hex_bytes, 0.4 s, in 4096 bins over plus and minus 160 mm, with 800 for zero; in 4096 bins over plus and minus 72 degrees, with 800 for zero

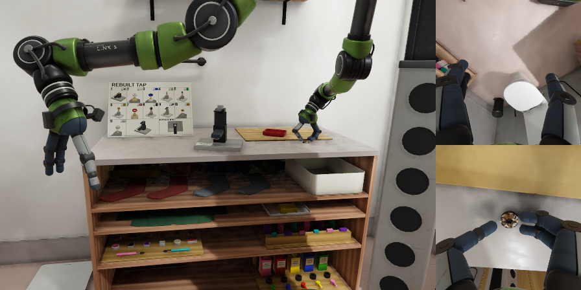R 420 334 1425, -2 100 -1, 95 3 31, 33, tips 0 -26 129, 12 24 131, -12 24 130. L -293 215 595, 0 100 0, 81 0 -58, 126, tips 0 75 145, 12 -74 147, -12 -74 147. Base. Camera 344, 0 24 97, 100 -1 0

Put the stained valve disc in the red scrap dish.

805801854800800800D068008348018007BE8018007BF801800800800800800800000800800800800800800800800800800800800
